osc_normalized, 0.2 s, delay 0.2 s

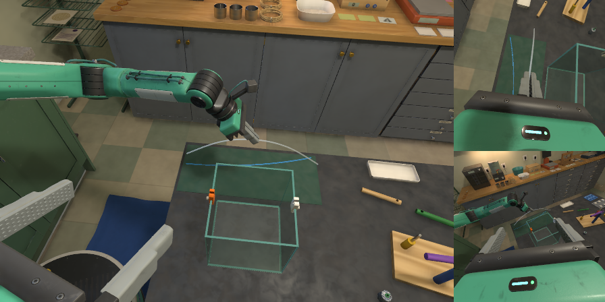R 490 -174 1307, 61 69 -39, 76 -64 4, 110. L 787 158 978, 60 -23 -77, -35 -94 0, 3. Camera 563 -312 1546, 19 61 -77, 96 -27 2

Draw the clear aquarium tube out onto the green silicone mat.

[0.000, 0.000, 0.000, 0.000, 0.000, 0.000, -1.00, 0.003, 0.011, -0.146, 0.000, 0.000, 0.000, 1.00]
